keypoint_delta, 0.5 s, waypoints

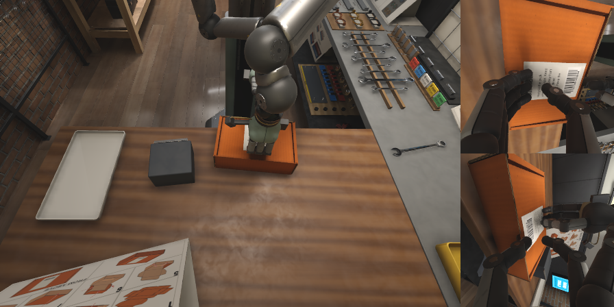R 98 506 465, -8 36 -93, -3 -93 -36, 15, tips 0 -18 145, 23 103 129, 0 15 147, -23 103 129. L 89 518 353, -1 98 19, 9 -19 98, 15, tips 0 16 145, 23 -17 148, 0 -17 147, -23 -16 147. Base. Camera 612, 1 86 52, 100 -2 0

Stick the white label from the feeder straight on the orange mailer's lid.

R500499505501496499501505502t500501500i500500500m500500500r500499500 L502516500500496514498502492t500500500i500494501m500488503r500483505 B500500500
